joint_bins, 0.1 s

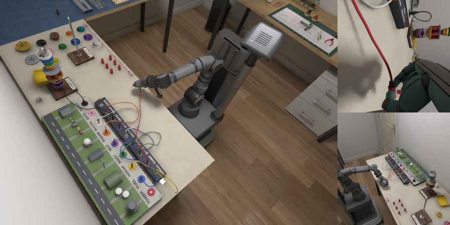R joints 3 -22 -8 120 -54 64 28, 328 -204 42, -34 -51 -79, 82 -57 1, 2, tips 15 28 90, 15 48 92, 6 37 53. Torso joints 231. Base. Camera 805 411 987, -43 -33 -84, -75 65 13

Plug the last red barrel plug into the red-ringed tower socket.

125 130 129 111 139 137 126 0 128 128 128 128 128 128 128 128 128 128 128 128 128
